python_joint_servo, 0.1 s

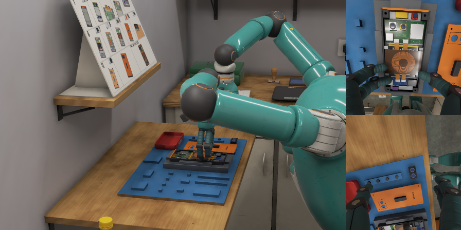R joints -25 146 69 117 -57 75 77, 386 -146 981, 0 0 -100, -99 17 0, 126, tips 0 -75 146, 12 74 147, -12 74 147. L joints 126 55 -81 116 -74 84 -2, 407 53 945, 0 0 -100, 0 -100 0, 54, tips 0 37 134, 12 -39 136, -12 -29 130. Torso joints 394. Base. Camera 89 1681 1602, 24 -92 -30, -97 -25 -2
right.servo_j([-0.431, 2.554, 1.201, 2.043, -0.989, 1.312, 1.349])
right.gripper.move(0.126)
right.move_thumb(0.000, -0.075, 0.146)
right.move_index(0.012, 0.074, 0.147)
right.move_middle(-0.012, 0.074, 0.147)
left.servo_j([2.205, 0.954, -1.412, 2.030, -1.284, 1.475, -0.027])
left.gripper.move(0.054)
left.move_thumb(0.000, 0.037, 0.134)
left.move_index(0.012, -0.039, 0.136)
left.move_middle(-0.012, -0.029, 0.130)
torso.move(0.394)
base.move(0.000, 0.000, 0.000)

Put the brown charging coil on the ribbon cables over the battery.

left.servo_j([2.209, 0.954, -1.408, 2.027, -1.277, 1.480, -0.029])
left.gripper.move(0.055)
left.move_thumb(0.000, 0.038, 0.135)
left.move_index(0.012, -0.040, 0.137)
left.move_middle(-0.012, -0.030, 0.130)
